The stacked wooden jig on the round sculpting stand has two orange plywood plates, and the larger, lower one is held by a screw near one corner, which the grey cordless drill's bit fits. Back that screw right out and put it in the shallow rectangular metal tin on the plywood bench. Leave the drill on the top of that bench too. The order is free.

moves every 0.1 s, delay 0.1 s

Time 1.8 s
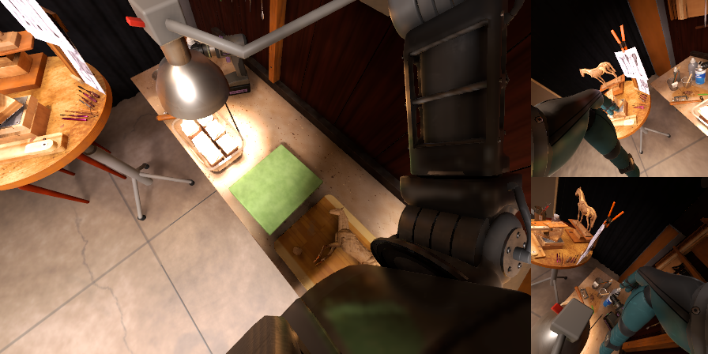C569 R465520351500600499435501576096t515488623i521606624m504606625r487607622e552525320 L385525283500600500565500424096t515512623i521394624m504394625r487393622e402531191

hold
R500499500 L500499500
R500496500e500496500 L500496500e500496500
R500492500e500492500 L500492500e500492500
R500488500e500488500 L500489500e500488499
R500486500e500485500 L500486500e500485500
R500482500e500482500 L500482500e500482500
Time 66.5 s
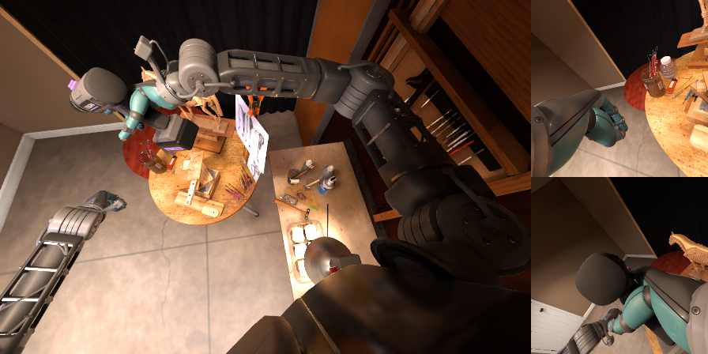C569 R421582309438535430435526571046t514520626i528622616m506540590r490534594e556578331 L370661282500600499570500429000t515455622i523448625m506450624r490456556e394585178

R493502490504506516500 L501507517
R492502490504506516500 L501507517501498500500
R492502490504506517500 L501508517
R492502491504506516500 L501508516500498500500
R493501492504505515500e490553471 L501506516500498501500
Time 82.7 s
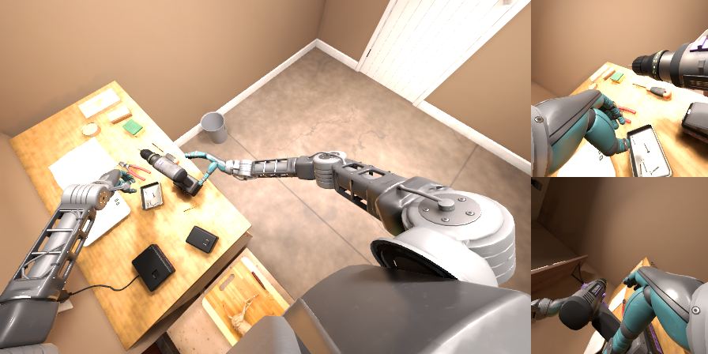C569 R427670323413503451451489587096t509481620i519617619m504620623r486618617e551627304 L369666303500600500551500414026t515474624i524433625m506433626r490460566e399590197

L500499500
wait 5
L501501499
R499500501
hold
hold
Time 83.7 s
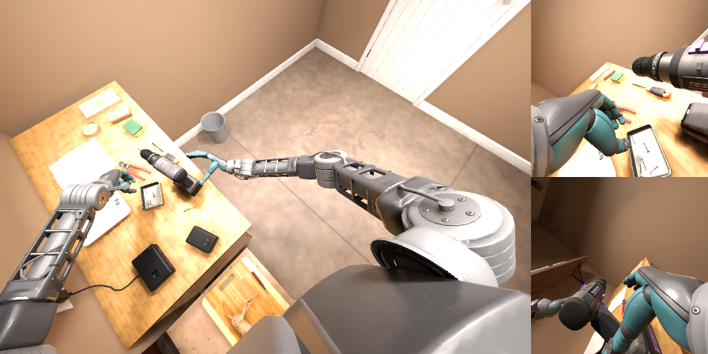C569 R427670324413502451451489587096t509481620i519617619m504620623r486618617e552626304 L369666303500600500551500414026t515474624i524433625m506433626r490460566e399590197

hold
hold
hold
hold
hold
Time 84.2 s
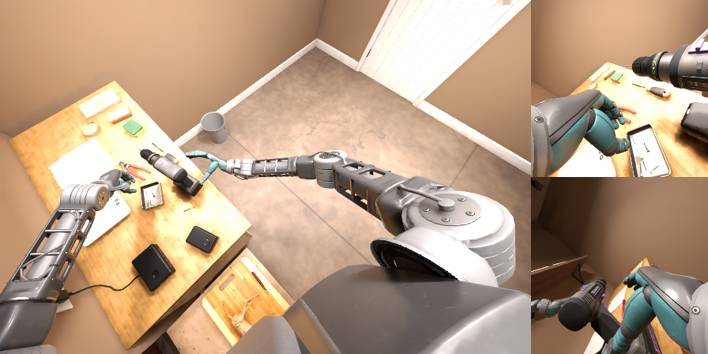C569 R427670324413502451451489587096t509481620i519617619m504620623r486618617e552626304 L369666303500600500551500414026t515474624i524433625m506433626r490460566e399590197

hold
hold
hold
hold
hold
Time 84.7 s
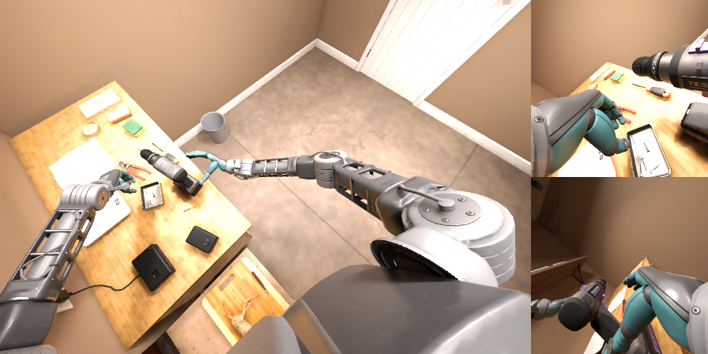C569 R427670324413502451451489587096t509481620i519617619m504620623r486618617e552626304 L369666303500600500551500414026t515474624i524433625m506433626r490460566e399590197

done
